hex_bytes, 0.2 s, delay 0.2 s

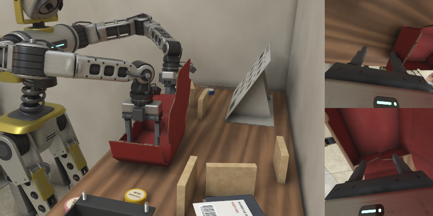R -57 433 910, 1 100 0, 97 -1 -25, 76. L 30 426 1245, -4 98 -21, -23 -21 -95, 66. Base. Camera 515, 0 34 94, 100 0 0

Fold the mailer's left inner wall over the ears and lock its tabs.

8008008008008008004B481691C86779C90E7EF666800800800
